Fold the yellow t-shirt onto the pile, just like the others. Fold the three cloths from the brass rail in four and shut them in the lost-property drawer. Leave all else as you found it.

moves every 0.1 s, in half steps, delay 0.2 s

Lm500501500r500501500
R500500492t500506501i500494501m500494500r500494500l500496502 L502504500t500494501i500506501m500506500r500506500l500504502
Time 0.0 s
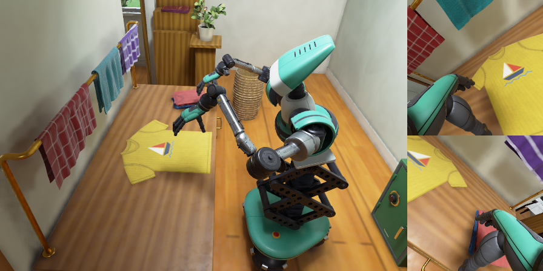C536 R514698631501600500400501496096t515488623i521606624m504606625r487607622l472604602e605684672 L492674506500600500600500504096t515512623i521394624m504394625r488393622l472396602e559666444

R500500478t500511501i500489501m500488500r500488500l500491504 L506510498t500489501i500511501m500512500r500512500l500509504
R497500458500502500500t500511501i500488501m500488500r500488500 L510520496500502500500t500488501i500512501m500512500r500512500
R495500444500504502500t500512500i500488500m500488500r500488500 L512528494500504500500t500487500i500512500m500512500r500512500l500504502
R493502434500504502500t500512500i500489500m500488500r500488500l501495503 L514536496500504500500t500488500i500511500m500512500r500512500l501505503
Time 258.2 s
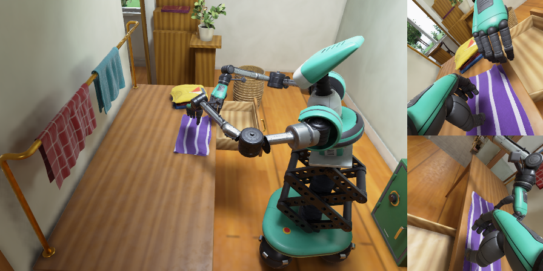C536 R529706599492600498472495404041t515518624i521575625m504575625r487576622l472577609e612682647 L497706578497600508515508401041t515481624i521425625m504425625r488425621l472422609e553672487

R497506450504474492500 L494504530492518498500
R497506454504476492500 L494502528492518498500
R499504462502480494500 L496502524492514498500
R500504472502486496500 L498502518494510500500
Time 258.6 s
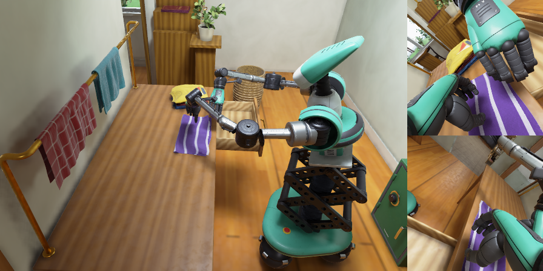C536 R528708589498600499490499401041t515518624i521575625m504575625r487576622l472577609e605679636 L496706584500600502501502400041t515481624i521425625m504425625r488425621l472422609e552671500

R502502484
hold
R500498500500500500500 L500500500500500500500
hold
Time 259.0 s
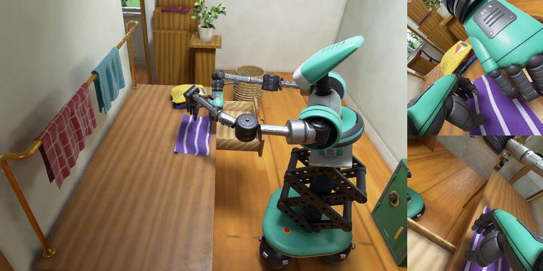C536 R528708585500600500496500400041t515518624i521575625m504575625r487576622l472577609e602678632 L496707586500600500497500400041t515481624i521425625m504425625r488425621l472422609e552670506

hold
L502498500
B504508497
R502500500 B511522492
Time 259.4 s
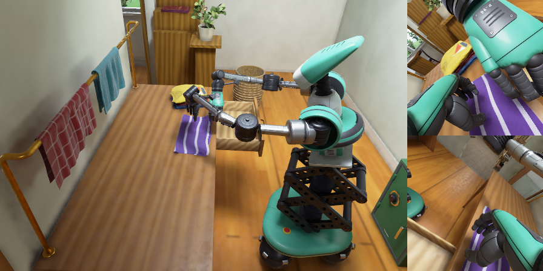C536 R528708585500600500496500400041t515518624i521575625m504575625r487576622l472577609e602678632 L496707587500600500497500400041t515481624i521425625m504425625r488425621l472422609e552670506

B519537487
B524547484
B525550484
L498500498 B523545484
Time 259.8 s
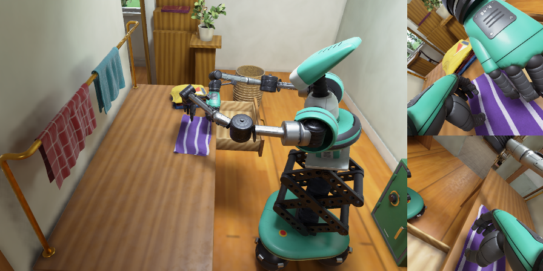C536 R518708581500600500493500400041t515518624i521575625m504575625r487576622l472577609e594678625 L487707583500600500494500400041t515481624i521425625m504425625r488425621l472422609e540670500

B518535487
B510520492
hold
hold
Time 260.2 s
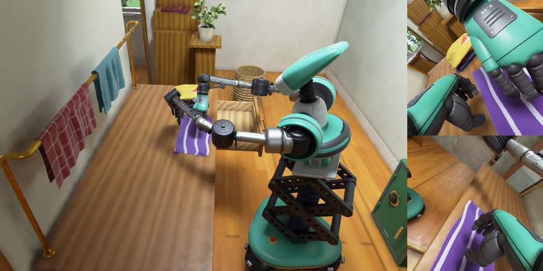C536 R506709575500600500490500401041t515518624i521575625m504575625r487576622l472577609e584678617 L474707578501600500490500401041t515481624i521425625m504425625r488425621l472422609e525670494

hold
hold
hold
hold
